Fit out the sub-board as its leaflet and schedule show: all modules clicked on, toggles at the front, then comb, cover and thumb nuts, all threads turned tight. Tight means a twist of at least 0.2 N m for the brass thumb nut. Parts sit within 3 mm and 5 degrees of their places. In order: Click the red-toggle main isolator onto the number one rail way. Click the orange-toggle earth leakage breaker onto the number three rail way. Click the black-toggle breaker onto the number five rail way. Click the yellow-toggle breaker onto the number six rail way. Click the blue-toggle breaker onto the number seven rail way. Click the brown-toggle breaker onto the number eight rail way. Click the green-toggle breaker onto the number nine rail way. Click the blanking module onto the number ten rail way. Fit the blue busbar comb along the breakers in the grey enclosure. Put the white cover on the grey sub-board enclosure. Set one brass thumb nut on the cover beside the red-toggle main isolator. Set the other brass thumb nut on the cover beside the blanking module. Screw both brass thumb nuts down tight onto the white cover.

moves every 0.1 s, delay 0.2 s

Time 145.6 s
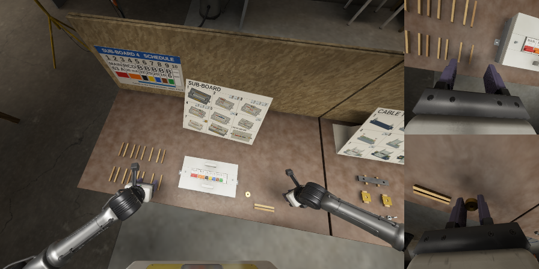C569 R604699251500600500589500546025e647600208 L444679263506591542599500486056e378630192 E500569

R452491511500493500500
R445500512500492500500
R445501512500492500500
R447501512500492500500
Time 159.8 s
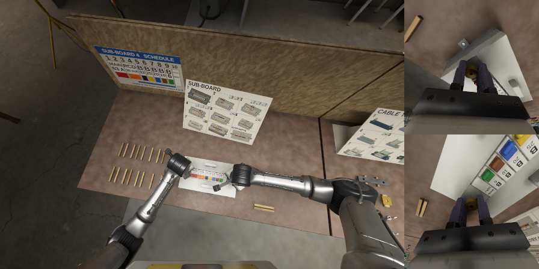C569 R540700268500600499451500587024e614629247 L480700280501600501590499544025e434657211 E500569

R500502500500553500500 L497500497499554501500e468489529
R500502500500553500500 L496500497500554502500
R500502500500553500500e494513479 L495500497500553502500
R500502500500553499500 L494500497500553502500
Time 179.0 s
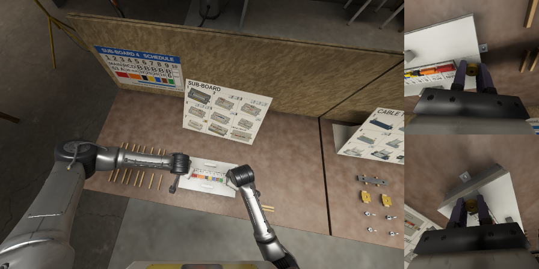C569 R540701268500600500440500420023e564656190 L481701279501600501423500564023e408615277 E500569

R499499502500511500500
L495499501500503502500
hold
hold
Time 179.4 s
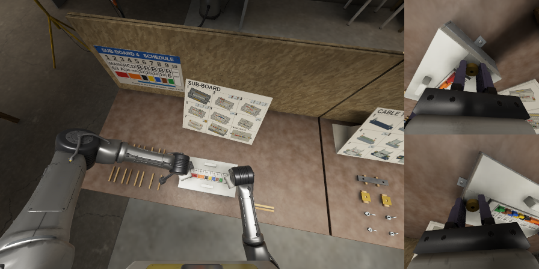C569 R540700268500600500409500459032e550655187 L481701279502600500463500593024e411610281 E500569

hold
L499500500
hold
hold
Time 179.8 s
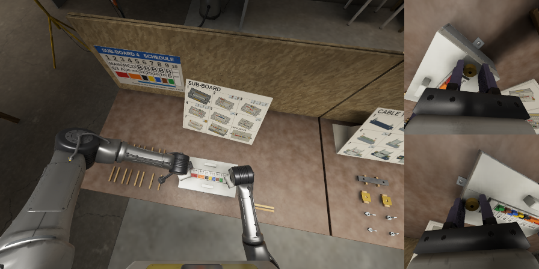C569 R540700269500600500409500458032e550655188 L480700279500600500464500593032e411609282 E500569

hold
R500500500500477500500e506501501 L500500500500477500500
R500500500500454500500 L500500500500453499500
R500500500500445500500 L500500499500444499500
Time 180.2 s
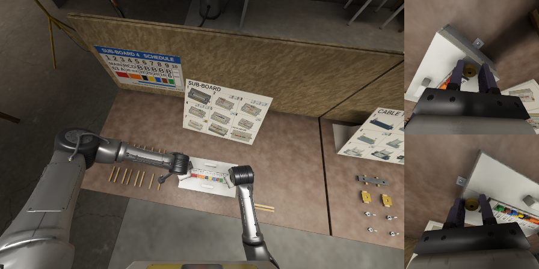C569 R540700269500600500415500447032e551655188 L480700279500600500452500588032e410611280 E500569

R501500500500444500500e551501514 L501500501500445500500
R500500501500444501500 L500500501500445500500
R501500500500445501500e549497521 L500500501500444500500
R500500500500445501500 L499500500500444500500
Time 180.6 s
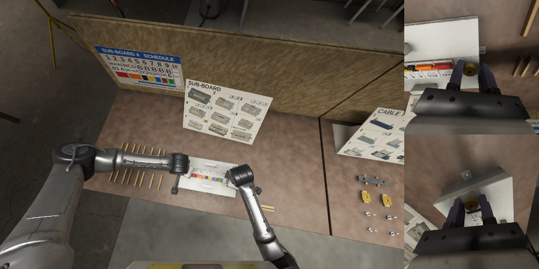C569 R540701268501600500472500404032e566656191 L480700279500600500406500534032e407617274 E500569

R500500500500445500500 L500500501500444500500
R499500501500444500500e540490529 L500500500500445500500
R500500500499445501500 L500501499500445500500
R501499500499445501500 L501500500500444500500
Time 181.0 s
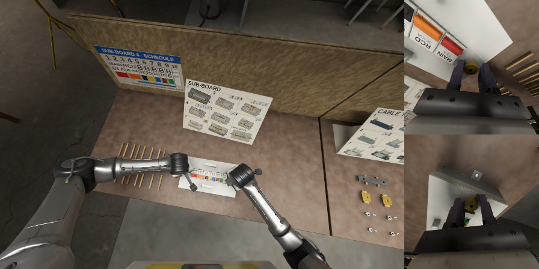C569 R540700268501600500552500414032e585654200 L480700279500600500412500453032e404625265 E500569

R500500500500445501500 L500500500500445500500
R500500501500444500500 L500500500500445500500
R500500500500444500500 L500500500500444500500e503515479
R500500500499445501500 L500500500500444500500
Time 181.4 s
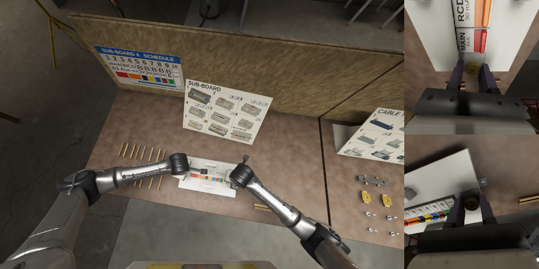C569 R540701268500600500598500481032e599649213 L480700279500600500475500403032e404633255 E500569

R500500500499445501500 L500500500500445500500
R500500500500445500500 L501501499500445499500
R500499500500445500500 L501500500500445499500
R500499501500445501500 L500500501500445500500
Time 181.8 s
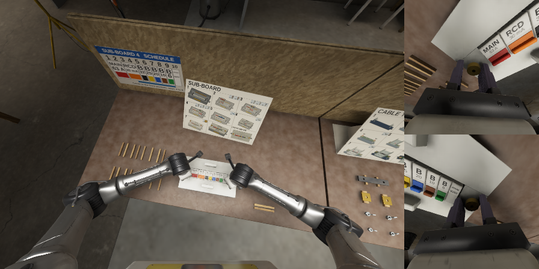C569 R540701268500600500580500560032e608642225 L480700279500600500555500416032e406640246 E500569

R500500501500444501500 L500500501500445500500
R500500500500444500500 L500500501500444500500
R499500500500445500500 L499500500500445500500e518513474
R500500500500445500500 L500500499500445500500
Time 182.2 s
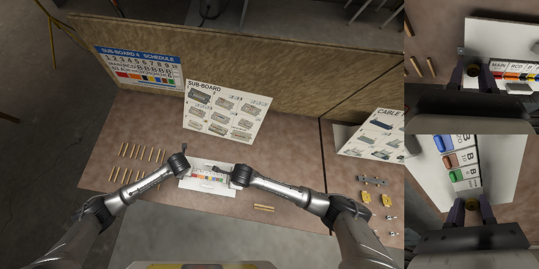C569 R540701268500600500510500600032e612636236 L480700279501600500599499484032e412648234 E500569

R501500501500445500500 L500500500500445500500
R500499500499445500500 L501500500500444500500
R500499500499444500500 L501500500500444500500e530510474
R500500500500444501500e500482525 L500500500500445500500
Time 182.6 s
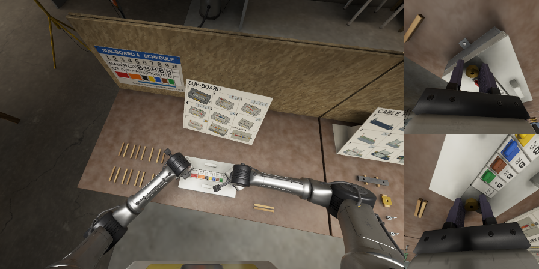C569 R540701268500600500433500575032e614630246 L479700279501600500578499562032e421653222 E500569

R500500500500445501500 L500500500500445500500
R500500500500445500500 L501500500500445500500
R500500500500445500500 L501500500500445500500e539502478
R499500500500444500500 L500500500500445500500
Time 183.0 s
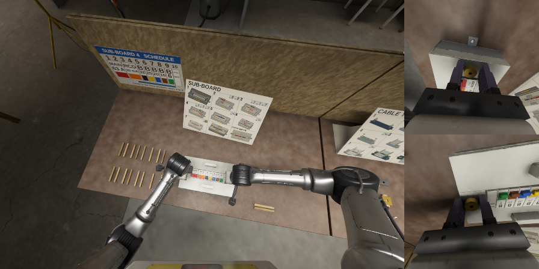C569 R540701269500600500400500501032e614622256 L480700279501600500506500600032e435657210 E500569

R500499500499444500500 L500500501500445500500
R500499500499444500500e490479526 L501499501500444500500e544494486
R501500501500449501500 L501499501500448501500e533494491
R500500501500468501500 L500499501501468501500
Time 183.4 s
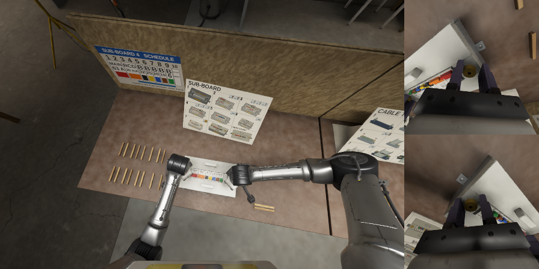C569 R540701268501600499432500427032e611615266 L479701279501600500431501572032e453657202 E500569

R500500499500489500500 L500500500501489501500
hold
R500500500500500500484 L500500501500501500484
hold
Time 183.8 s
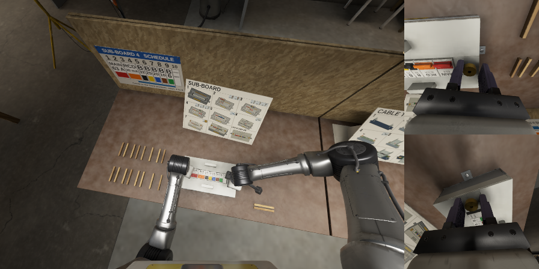C569 R540701268500600500465500406032e608610272 L480700279500600500408500540032e463655199 E500569

L500500501500500500500
R499500501
hold
hold
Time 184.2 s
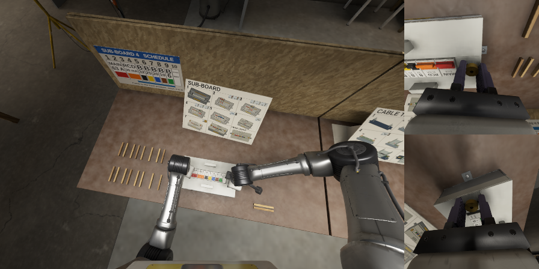C569 R540701268500600500466500406025e608610272 L480700279501600500408501540023e463655199 E500569

R498500500500504500500 L496500501500504500492
R498500500500523500492 L496500502500523500500e478505506
R498500500500544500500 L496500502501544501500e461507511
R498500501500554500500 L496500502501555501500e454506515
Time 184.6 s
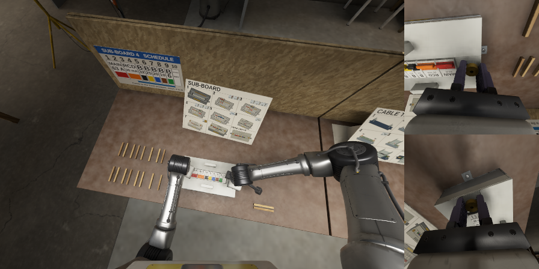C569 R540701268500600500460500409023e608610272 L480700279501600500411501546023e462655199 E500569

R498500501500556500500 L496500502501557501500e453503519
R498500502500556500500 L496500502501557501500e455501521
R499500502500556500500 L496500502501557501500e457498523
R499500502500557500500 L496500502501557501500e459495525
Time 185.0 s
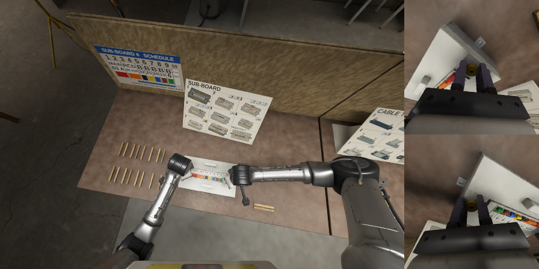C569 R540701268500600500406500465023e612617263 L481700279501600500470500595023e445657205 E500569

R500500502500556500500 L496500502501557501500e461493527
R500500502500556499500 L496500502501557501500e464491528
R501500502500556499500 L496500502501557501500e467489529
R501500502500556499500 L496500503501557501500e469488530
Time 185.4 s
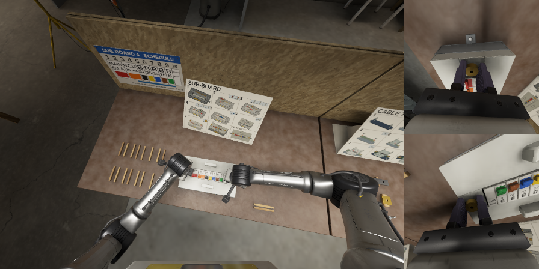C569 R540701268500600500411500546023e614624253 L481700279501600500551500586023e429656215 E500569

R501500501500556499500e499513481 L496500503501556501500e473487529
R502500501500556499500 L496500503502556501500e475485529
R502500501500556499500 L496500503502557501500
R502500500500556499500 L496500503501557501500
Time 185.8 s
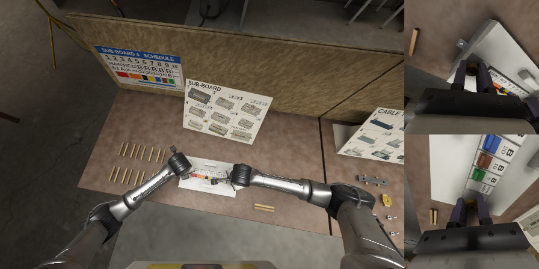C569 R539701269500600500485500599023e613632242 L481700279501600500600499510023e414650231 E500569

R502500500499556499500 L496500503501557501500
R502500499499556499500 L497500503501557501500
R502500499499556499500 L497500503501556501500
R502500498499556500500 L497500502501556501500
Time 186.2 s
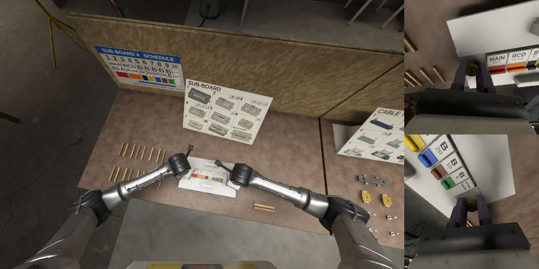C569 R539701269500600500555500583023e612637234 L480700279501600500580499440023e409644239 E500569

R501500498499556500500 L497500502502557501500
R501500498499556499500 L497500502502557501500
R500500498499556499500 L497500502501557501500
R500500498499556500500e479514472 L497500502501557501500e497479527
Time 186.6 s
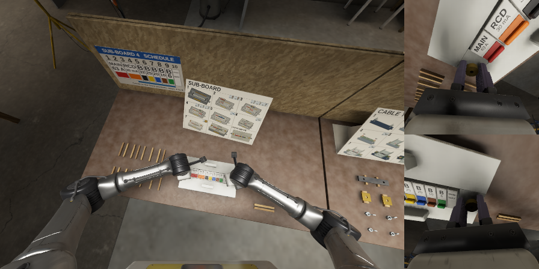C569 R540701269500600500600500504023e604645220 L480700279501600500499500400023e405636252 E500569

R499500498500556500500 L497500502501557501500
R499500498500556500500 L497500502501557501500
R498500498500555500500 L497500501501557501500
R498500498499555500500e465511473 L497500501501557501500
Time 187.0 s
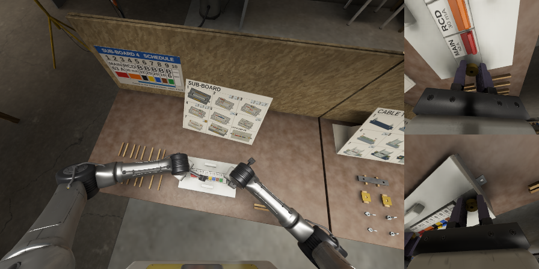C569 R540701269500600500577500436023e597650211 L480700279501600499432500426023e404629261 E500569

R498500499499556500500 L497500501501557500500
R498500499500556500500 L497500501501556500500
R498501500500553500500e457505478 L496500501501553500500
R498501500500534500500 L496500501501534501500
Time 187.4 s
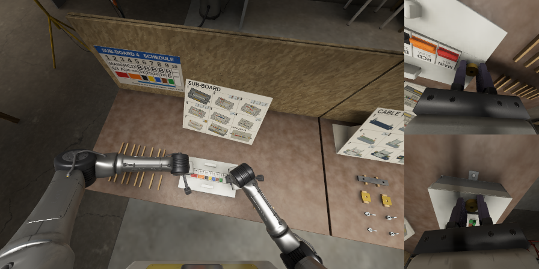C569 R540701269500600499505499400024e582655199 L480701279501600500400501501023e406622270 E500569

R498500500500513500500
hold
hold
R498500501500500500500
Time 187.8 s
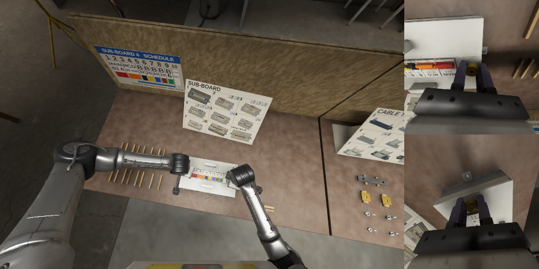C569 R540701268500600499465499406025e570656193 L481701279501600500408501540023e407617275 E500569

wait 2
R498500501500515500500 L496500501500515501500
R498500501500529500500e475501491 L496500501501530501500
R497500501500534500500 L496500501501535501500
R499500501500535500500 L496500501500535501500
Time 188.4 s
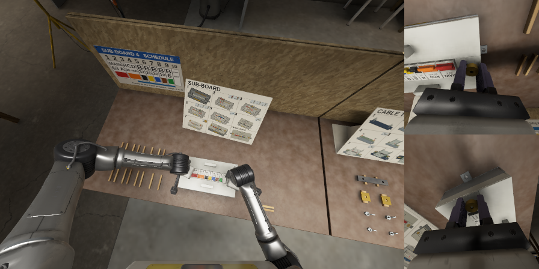C569 R540701268500600499452499413024e568656192 L481701279501600500415501553023e408616276 E500569

R499500501500536499500e452495490 L496500501500536501500
R499500501500534499500 L496500501501533501500
R499500501500522500500 L495500501501521501500
hold
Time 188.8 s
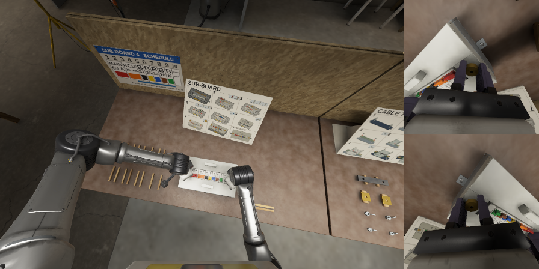C569 R540701268500600499415500447025e552655188 L481701279501600500452501588023e411610281 E500569

hold
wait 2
L495500502500500502510
L495500502500500502509
hold
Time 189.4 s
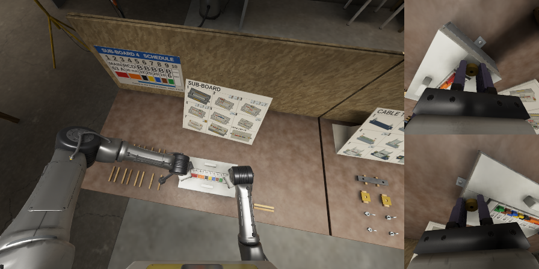C569 R540701268500600499409499459024e545654187 L481701279502600500463501593023e412609283 E500569

hold
L500500500
hold
L500500500500489500500
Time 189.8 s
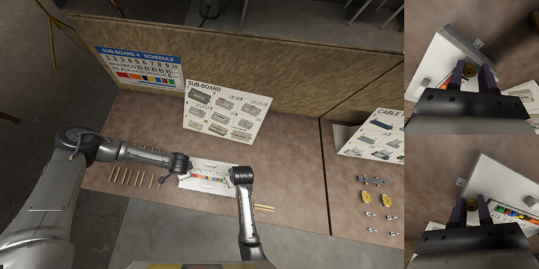C569 R540701268500600499409500459024e545654187 L479701279500600500463500593032e412608283 E500569

L500500500500468500500
L499500500500453500500
L498500500500448500500
L498500501500447500500
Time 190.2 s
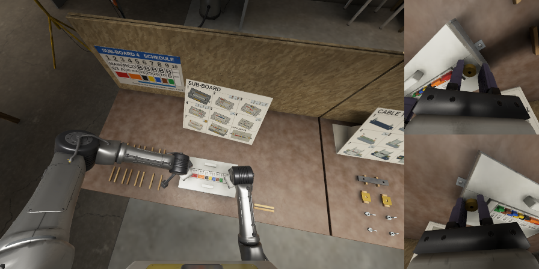C569 R540701268500600499409500459024e545654187 L480701279500600500437500577032e411611281 E500569

L498501502501447500500
L498501502501448500500
L498501502500447500500
L498500501500447500500
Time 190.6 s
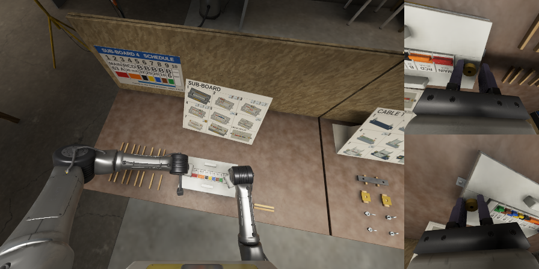C569 R540701268500600499409500459024e545654187 L479701279500600500401500510033e406619273 E500569

L498500501500448500500
L498500500500448500500
L498501500500448500500
L499501500500459500500
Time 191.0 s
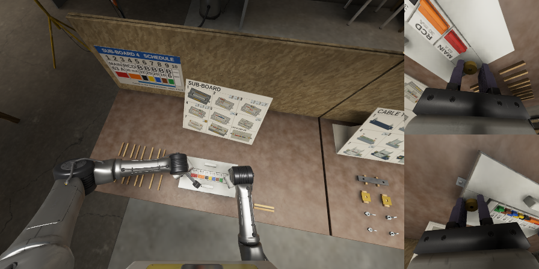C569 R540701268500600499409500459024e545654187 L479701279500600500423501437032e403626264 E500569

L500500500500480500500
hold
hold
L500500500500501500484
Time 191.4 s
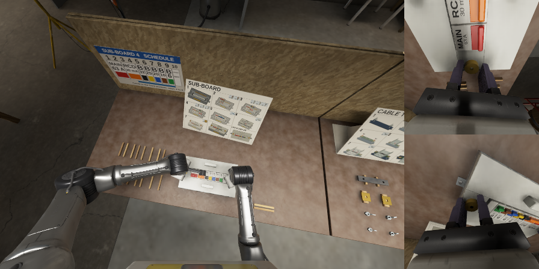C569 R540701268500600499409500459024e545654187 L478701279500600500460500408032e403632257 E500569

hold
hold
hold
hold
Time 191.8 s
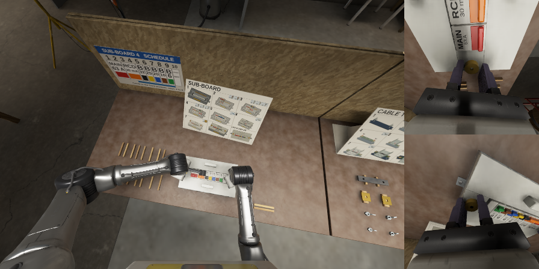C569 R540701268500600499409500459024e545654187 L478701279500600500460500408029e403632257 E500569

hold
L500500499500508500500
L500500499500522500500e500491512
L500500499500532500500
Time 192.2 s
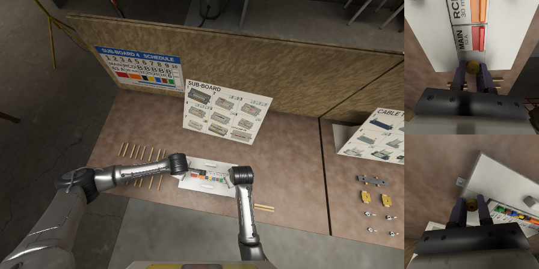C569 R540701268500600499409500458024e545654187 L479701280500600501459501409024e403632257 E500569

L499500498500535500500
L498500498500535501500
L498500497499536501500
L497500496499528501500
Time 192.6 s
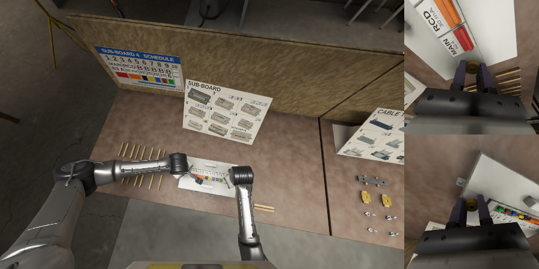C569 R540701268500600499409500458024e545654187 L479701280501600501423501436024e403627262 E500569

L495500497499514501500
hold
hold
L494500497499501501500
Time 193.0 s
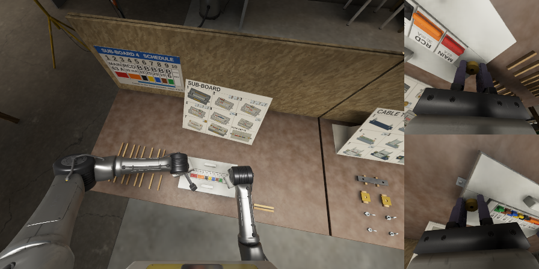C569 R540701268500600499409499458024e545654187 L480701280501600501407501463023e404624267 E500569

hold
hold
R500500500500500500510 L494500497499500501511
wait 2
R499500500
hold
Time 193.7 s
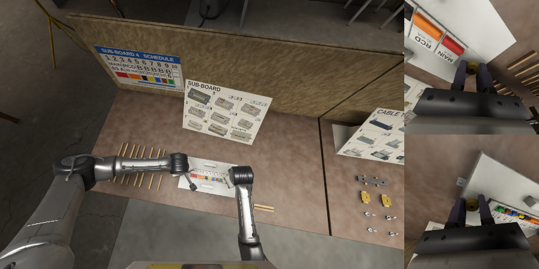C569 R540701268500600499409500458032e545654187 L480701280501600501407501463025e404624267 E500569

hold
R500500500500491500500 L499500499500499500500
R499500500500475500500 L500500499500495500500
R500500500501464500500 L501500498500492500500
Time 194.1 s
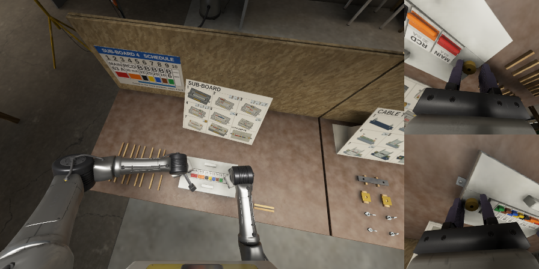C569 R540701268500600499410499457034e545654187 L479701280501600501407501463035e404624266 E500569

R499500500500461500500e538504506 L502500498500491500500
R499500500500460500500 L502500499500492500500
R500500500500460500500 L502500500500494500500
R499500500500461501500e535500512
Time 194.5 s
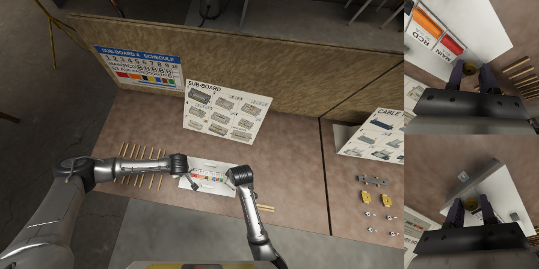C569 R539701269501600500443500418034e557656189 L479701279501600501412501453034e404625265 E500569

R499500500499461501500 L500500500499499500500
R500500500499470500500
R500500500500485500500
hold
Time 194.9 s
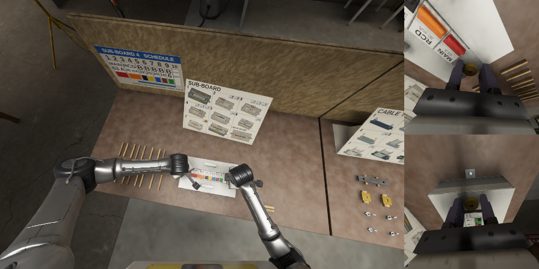C569 R539701269501600499502499400034e574656195 L480701279501600500414501449034e404626265 E500569

hold
R500500500500501500482 L501500500501500500482
hold
L500500499
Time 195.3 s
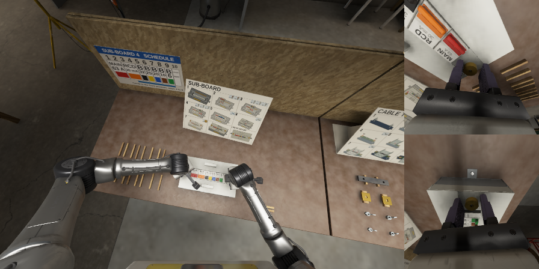C569 R539701269500600500505500400034e575656195 L480701279501600500414501449034e404626265 E500569

hold
hold
hold
R500500501500500500491 L498500499499500501500
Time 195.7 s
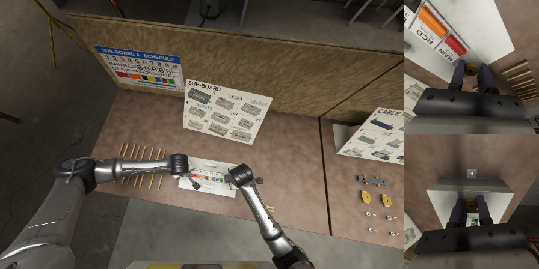C569 R539701268501600500505500400024e575656195 L480701279501600501414501449025e404626265 E500569

hold
R500500501500507500500 L498500499500507501491
R500500501500520500500e486501494 L498500499500519500500
R499500501500529500500 L498500499500528500500
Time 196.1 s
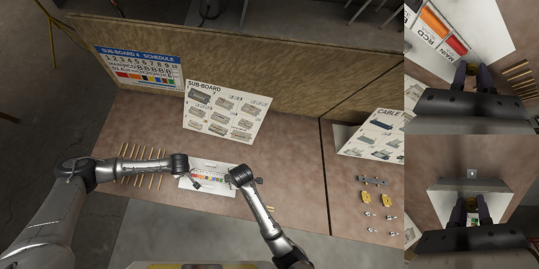C569 R539701268500600500504499400024e575656195 L480701279500600501413501450024e404626265 E500569

R499500501500532500500 L497500499500531501500
R499500501501532500500 L497500498500531501500
R499500500501532500500e472499491 L497500498500531501500
R499500500500525500500 L497500498500525501500
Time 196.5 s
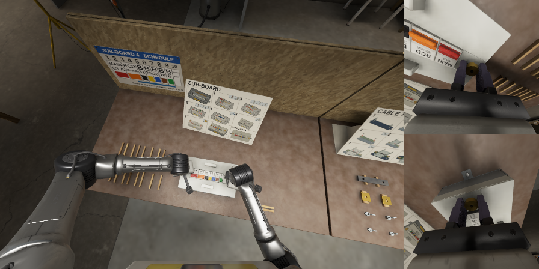C569 R539701269500600499465499407025e567656192 L480701279501600501401501488023e405622269 E500569

R499500500500512500500
L496500498499503501500
hold
hold
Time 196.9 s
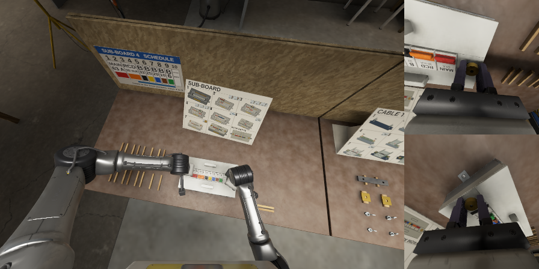C569 R539701269500600500440500420023e558656189 L481701279501600501401501516023e406619272 E500569

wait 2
L497500499500502501500
L498500500500505501500
L499500500499507501500
L499500500499509501500
L499500500500512501500
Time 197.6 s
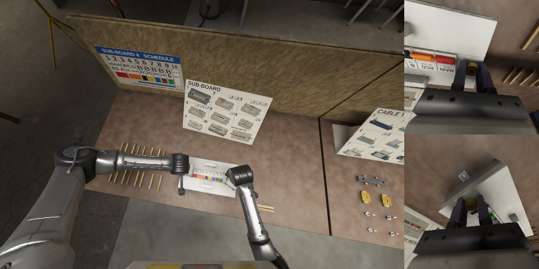C569 R539701269500600500440500420023e558656189 L481701279501600501402501519023e407619273 E500569

L499500500500515500500
L499500500500516500500
L499500501500515500500
L499500501500509500500
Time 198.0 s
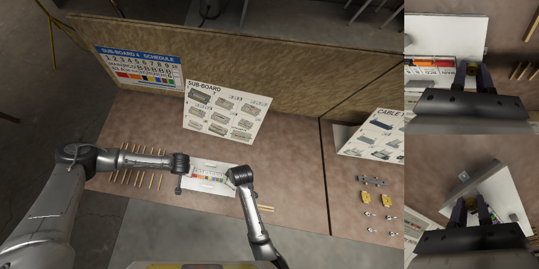C569 R539701269500600500440500420023e558656189 L481701279500600500408500539023e408617275 E500569

hold
hold
L499500500500522500500
L500500500501544500500
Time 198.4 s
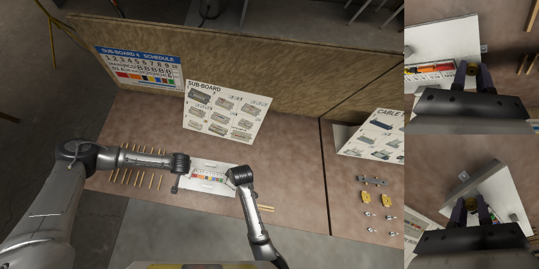C569 R539701269500600500440500420023e558656189 L481701279501600500413500549023e409616276 E500569

L500500500501552500500
L500500500501549501500
L499500500500531501500
L499500501
